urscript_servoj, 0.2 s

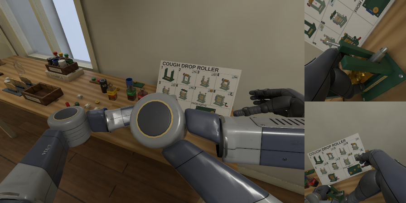R joints -40 104 55 135 -59 -109 -18, 422 -245 340, 58 58 -57, 71 -71 0, 96, tips 15 -12 123, 21 106 124, 4 106 125, -13 107 122, -28 104 102. L joints 3 80 -87 71 41 -76 46, 597 -37 75, 11 28 -95, -94 35 0, 38, tips 15 -21 125, 23 -73 126, 6 -73 126, -10 -42 56, -22 -42 51. Torso joints 549. Base. Camera 120 3 582, 78 3 -63, 4 -100 0
servoj([-0.7047, 1.8151, 0.9623, 2.3503, -1.0384, -1.9093, -0.3093]) # right
rq_move(0) # right
set_thumb([0.015, -0.012, 0.123]) # right
set_index([0.021, 0.106, 0.124]) # right
set_middle([0.004, 0.106, 0.125]) # right
set_ring([-0.013, 0.107, 0.122]) # right
set_little([-0.028, 0.104, 0.102]) # right
servoj([0.0455, 1.4047, -1.5258, 1.2316, 0.7213, -1.3231, 0.8108]) # left
rq_move(155) # left
set_thumb([0.015, -0.021, 0.125]) # left
set_index([0.023, -0.073, 0.126]) # left
set_middle([0.006, -0.073, 0.126]) # left
set_ring([-0.010, -0.042, 0.056]) # left
set_little([-0.022, -0.042, 0.051]) # left
set_torso([0.549])
set_base([0.000, 0.000, 0.0000])

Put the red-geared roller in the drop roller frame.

servoj([-0.7056, 1.8141, 0.9631, 2.3501, -1.0375, -1.9081, -0.3085]) # right
servoj([0.0446, 1.4051, -1.5246, 1.2308, 0.7231, -1.3265, 0.8100]) # left
rq_move(148) # left
set_thumb([0.015, -0.019, 0.125]) # left
set_index([0.022, -0.075, 0.126]) # left
set_middle([0.005, -0.075, 0.126]) # left
set_ring([-0.010, -0.042, 0.057]) # left
set_little([-0.021, -0.041, 0.051]) # left
set_base([0.000, 0.000, -0.0002])
